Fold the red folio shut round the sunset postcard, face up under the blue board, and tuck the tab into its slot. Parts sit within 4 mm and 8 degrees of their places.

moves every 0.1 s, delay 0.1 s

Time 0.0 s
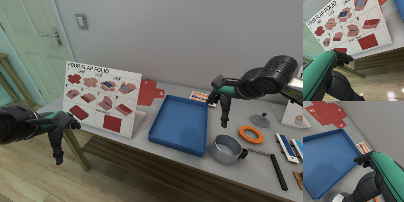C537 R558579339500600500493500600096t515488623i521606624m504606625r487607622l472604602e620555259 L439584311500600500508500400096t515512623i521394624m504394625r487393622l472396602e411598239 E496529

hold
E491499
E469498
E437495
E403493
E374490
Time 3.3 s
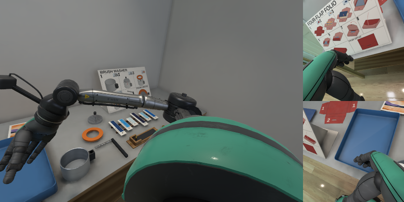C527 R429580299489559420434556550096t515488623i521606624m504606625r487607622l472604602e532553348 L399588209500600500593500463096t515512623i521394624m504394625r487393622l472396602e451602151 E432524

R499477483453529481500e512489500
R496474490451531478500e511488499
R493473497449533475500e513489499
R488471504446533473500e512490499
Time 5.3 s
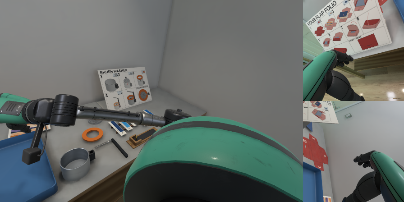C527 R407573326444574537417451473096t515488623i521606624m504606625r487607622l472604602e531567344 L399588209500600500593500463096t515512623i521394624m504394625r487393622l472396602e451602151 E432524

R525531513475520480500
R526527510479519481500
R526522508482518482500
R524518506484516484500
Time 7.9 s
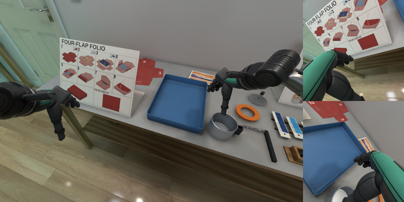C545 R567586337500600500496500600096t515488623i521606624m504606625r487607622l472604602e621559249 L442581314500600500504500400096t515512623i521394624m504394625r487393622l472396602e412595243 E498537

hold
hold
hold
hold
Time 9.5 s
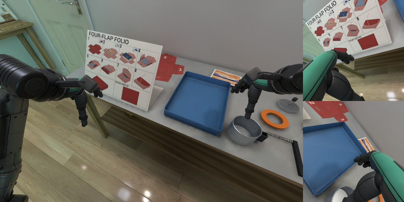C546 R577585330500600500506500600096t515488623i521606624m504606625r487607622l472604602e623559237 L451580320500600500495500400096t515512623i524395624m506394625r490460567l478462561e414595252 E504538

L506476502495503501500t500489501i500514501m500511500e469465533
L507465503492504502500t500489501i500514500m500512500e451439545
R500500500 L507458503490504502500t500487500i500511500m500512500e452423546
L509454503488504501500t500488500i500512500m500512500e468420543
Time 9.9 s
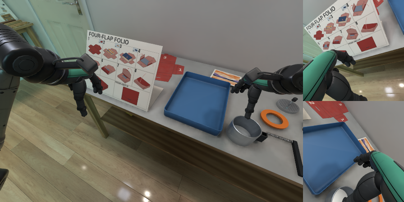C546 R577585330500600500506500600096t515488623i521606624m504606625r487607622l472604602e623559237 L453570321498600492490492401079t515501624i524410625m506405625r490460566l479461560e403582263 E504538

L515454505488504501500t500487500i500513500m500512500e485424539
L522458507487504502500t500487500i500505500m500512500e500432536
L531466509487505502500t500496500i500505500m500505500e515442535
Re501497500 L540475511486505501500t500497500i500502500m500505500e528452534
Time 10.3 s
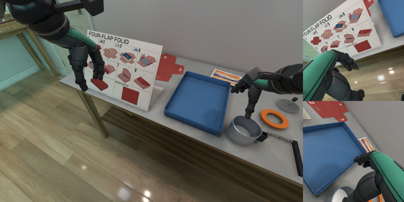C546 R577585330500600500506500600096t515488623i521606624m504606625r487607622l472604602e623559237 L460552322494597476485475404051t515486624i524421625m506420625r490460566l479461560e396552280 E504538

L547485513487505501500t500501500i500501500m500501500e535461531
L551493513488505501500t500489499i499505500m500506499r500500498l500499498e537464526
L552499513489505502500t500498500i500501500m500502500r500500499l500499500e539466522
L551501513490505501500t500491499i500505499m500505499l500500499e541467518
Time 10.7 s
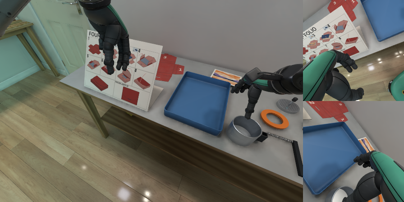C546 R577585330500600500506500600096t515488623i521606624m504606625r487607622l472604602e623558237 L479547327489590459479457412042t515481624i523425625m506424625r490460565l479461559e409535292 E504538

L537501510493503501500t500503500i500498500m500499500r500500501l500500501e531476511
L517500504t500502500i500498500
hold
hold
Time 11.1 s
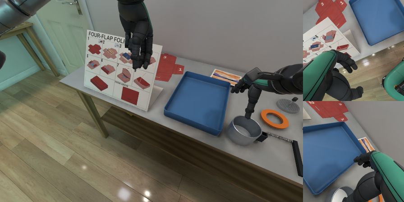C546 R577586330500600500506500600096t515488623i521606624m504606625r487607622l472604602e622558237 L491547330486586452477450417042t515482624i524424625m506425625r490460566l478461560e421524298 E504538

L499500500
hold
hold
L501500501
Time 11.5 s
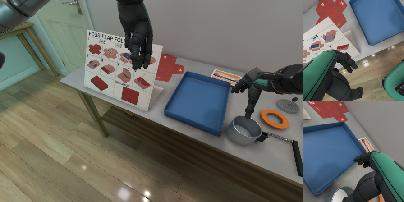C546 R577585330500600500506500600096t515488623i521606624m504606625r487607622l472604602e623558237 L491547330486587452477450417043t515482624i524424625m506424625r490460566l478461560e421525298 E504538

hold
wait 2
B501501500
B505504498
B510507496
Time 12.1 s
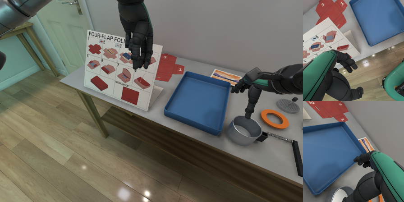C546 R577585330500600500506500600096t515488623i521606624m504606625r487607622l472604602e623558237 L492547330486587452477450417043t515482624i524424625m506424625r490460566l478461560e421525298 E504538

B515511495
B519514494
B523517492
B527520490
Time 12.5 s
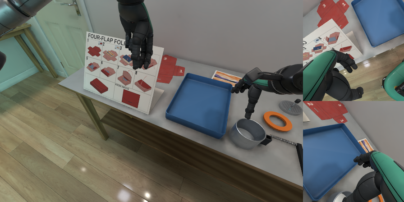C546 R577585330500600500506500600096t515488623i521606624m504606625r487607622l472604602e623558237 L492547330486587452477450416043t515482624i524424625m506424625r490460566l478461560e421525298 E504538

B531523489
B534525487
B537527486
B539529486
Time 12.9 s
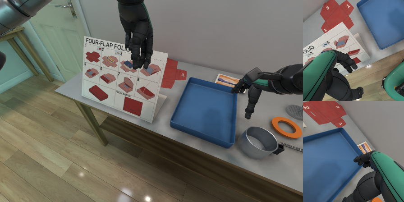C546 R577585330500600500506500600096t515488623i521606624m504606625r487607622l472604602e623558238 L492547330486587452477450416043t515482624i524424625m506424625r490460566l478461560e421525298 E504538

B541530486
B543531485
B544532484
B545532484
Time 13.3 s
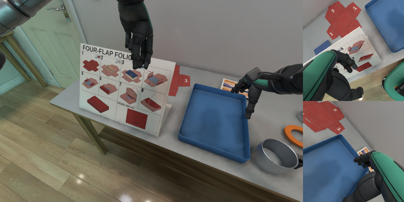C546 R577585330500600500506500600096t515488623i521606624m504606625r487607622l472604602e623558237 L492547330486587452477450416043t515482624i524424625m506424625r490460566l478461560e421525298 E504538

B544532484
B544532484
B542531485
B541530485
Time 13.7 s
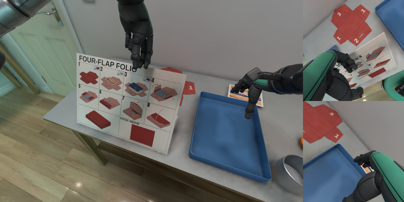C546 R577585330500600500506500600096t515488623i521606624m504606625r487607622l472604602e623558237 L492547330486587452477450417043t515482624i524424625m506424625r490460566l478461560e421525298 E504538

B538528486
B536526487
B533524489
B530522489
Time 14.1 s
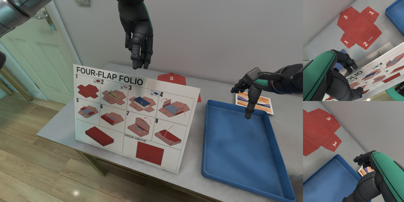C546 R577585330500600500506500600096t515488623i521606624m504606625r487607622l472604602e623558237 L492547330486587452477450417043t515482624i524424625m506424625r490460566l478461560e422525297 E504538

B526519490
B522516492
B517513494
B512510496
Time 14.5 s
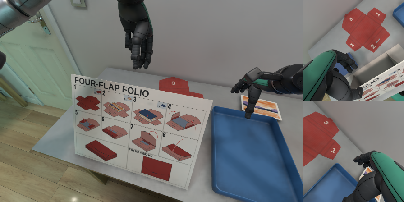C547 R577585330500600500506500600096t515488623i521606624m504606625r487607622l472604602e623558237 L492547330486587452477450417043t515482624i524424625m506424625r490460566l478461560e422525297 E504538

B508506497
hold
hold
hold
